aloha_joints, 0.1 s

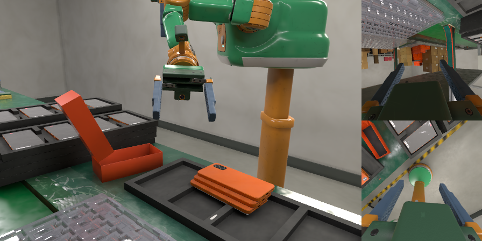R joints 130 4 -97 73 -51 98 -111, 329 4 362, 0 0 -100, 0 -100 0, 80. L joints 99 -11 129 113 59 -20 33, 289 528 220, 3 93 -37, -100 2 -4, 80. Torso joints 812. Camera 317 967 331, -5 -96 -27, -100 5 1
[1.734, -0.197, 2.257, 1.974, 1.036, -0.345, 0.579, 1.00, 2.266, 0.076, -1.690, 1.279, -0.889, 1.713, -1.931, 1.00, 0.812]

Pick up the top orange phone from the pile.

[1.674, -0.130, 2.321, 1.974, 0.856, -0.558, 0.653, 1.00, 2.266, 0.076, -1.691, 1.278, -0.889, 1.714, -1.932, 1.00, 0.812]
